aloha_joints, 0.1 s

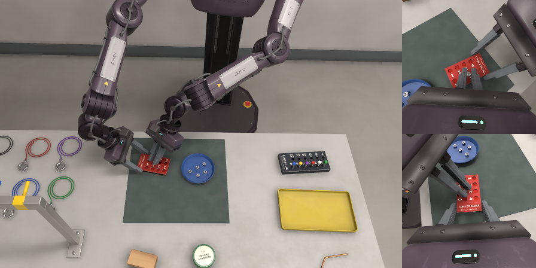R joints 81 15 -123 19 -44 67 -147, 676 -189 17, 1 64 -77, 100 -2 0, 60. L joints 63 -7 -65 45 -44 -38 -105, 668 -145 26, 49 -30 -82, -52 -85 0, 10. Torso joints 685. Camera 1174 50 993, -54 -5 -84, -16 99 4
[1.107, -0.115, -1.133, 0.790, -0.775, -0.664, -1.825, 0.09, 1.416, 0.257, -2.154, 0.338, -0.767, 1.162, -2.570, 0.54, 0.685]

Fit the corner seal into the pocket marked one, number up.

[1.114, -0.107, -1.124, 0.810, -0.792, -0.672, -1.812, 0.00, 1.416, 0.256, -2.155, 0.338, -0.767, 1.163, -2.569, 0.41, 0.685]
